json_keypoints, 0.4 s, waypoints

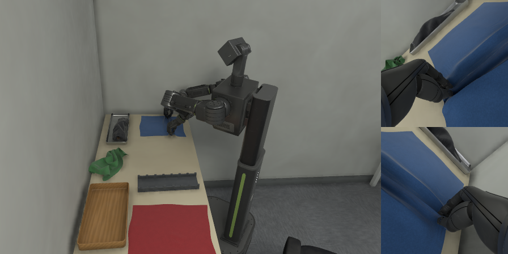R 586 -236 12, 1 2 -100, 81 59 2, 0, tips 11 32 104, 17 42 105, 3 41 105, -11 39 102, -23 40 92. L 458 -70 13, 4 -3 -100, -81 -59 -1, 0, tips 13 -32 105, 19 -41 105, 4 -41 105, -10 -38 102, -23 -40 92. Base. Camera -340 1353 1069, 36 -77 -52, -88 -46 7
{"right": {"points": [585.6, -238.6, 132.3, 578.2, -241.9, 12.2, 594.4, -230.1, 12.5], "thumb": [11.1, 31.6, 103.6], "index": [17.3, 41.8, 105.3], "middle": [3.1, 40.9, 104.9], "ring": [-10.9, 38.6, 101.8], "little": [-23.1, 40.3, 92.0]}, "left": {"points": [453.3, -65.5, 132.9, 450.3, -75.6, 13.0, 466.5, -63.7, 13.2], "thumb": [12.8, -31.5, 105.1], "index": [19.2, -41.3, 105.3], "middle": [4.4, -40.7, 105.0], "ring": [-10.2, -38.3, 102.3], "little": [-23.5, -39.6, 91.6]}, "base": [0.0, 0.0, 0.000]}

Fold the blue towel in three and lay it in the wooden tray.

{"right": {"points": [585.3, -240.3, 145.8, 579.6, -242.4, 25.5, 595.7, -230.6, 26.2], "thumb": [15.7, 55.9, 92.3], "index": [16.1, 25.7, 97.4], "middle": [4.1, 33.0, 100.9], "ring": [-10.8, 38.9, 102.2], "little": [-23.2, 40.5, 91.9]}, "left": {"points": [452.1, -65.4, 145.6, 451.1, -74.0, 25.5, 467.2, -62.1, 26.2], "thumb": [15.8, -60.3, 91.5], "index": [15.8, -25.3, 97.6], "middle": [4.3, -33.9, 101.8], "ring": [-10.2, -38.5, 102.3], "little": [-23.4, -39.6, 91.6]}}
